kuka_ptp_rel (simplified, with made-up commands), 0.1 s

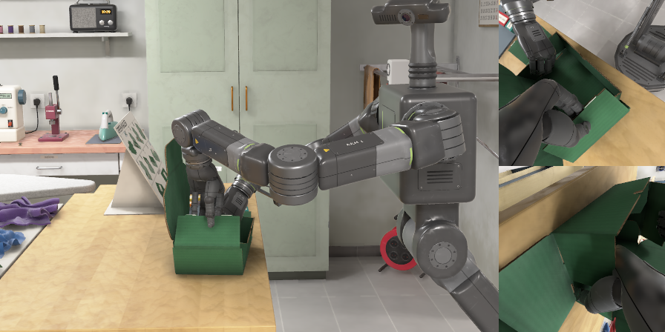R joints 45 47 -59 112 47 -51 -50, 500 -143 22, 68 -15 -71, 1 98 -20, 0, tips 13 43 123, 20 57 126, 4 54 124, -12 50 121, -27 53 109. L joints 80 21 -69 75 91 -97 -53, 490 93 124, 3 36 -93, 29 89 36, 0, tips 15 -42 123, 20 -55 125, 4 -53 124, -13 -50 122, -28 -51 109. Torso joints 315. Base. Camera 436 1831 581, -2 -98 -19, -100 2 -1

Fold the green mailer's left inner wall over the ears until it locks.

R: PTP_REL {A1 -0.06, A2 -0.02, A3 0.01, A4 0.11, A5 -0.12, A6 -0.07, A7 0.11}
L: PTP_REL {A1 -1.02, A2 1.85, A3 1.42, A4 0.73, A5 1.15, A6 0.86, A7 -1.30}
L: SET_thumb({thumb_x 0.0, thumb_y 6.1, thumb_z 1.0})
L: SET_index({index_x -0.5, index_y -4.1, index_z 1.1})
L: SET_middle({middle_x 0.0, middle_y -2.1, middle_z 0.0})
L: SET_ring({ring_x 0.1, ring_y -2.0, ring_z 1.0})
L: SET_little({little_x 0.1, little_y -1.8, little_z -0.1})
